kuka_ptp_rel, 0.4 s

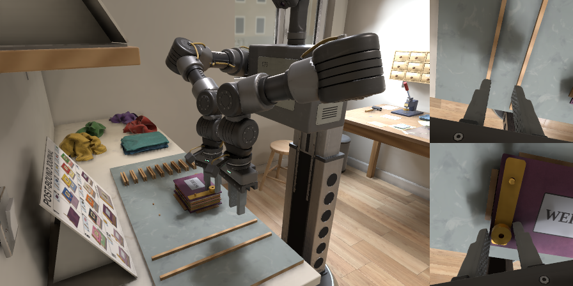R joints 101 -15 -120 94 -57 9 -5, 424 65 898, 0 0 -100, 40 -92 0, 32. L joints 104 38 -115 119 -71 2 -11, 456 265 952, 0 0 -100, 0 -100 0, 29. Torso joints 764. Base. Camera 790 785 1371, -43 -83 -36, -88 47 -1

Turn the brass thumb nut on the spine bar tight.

R: PTP_REL {A1 -0.11, A2 0.10, A3 0.30, A4 0.22, A5 -0.31, A6 -0.31, A7 -47.48}
L: PTP_REL {A1 0.13, A2 0.01, A3 0.04, A4 0.06, A5 -0.06, A6 0.13, A7 0.05}
SET_torso({t1 -1.0})
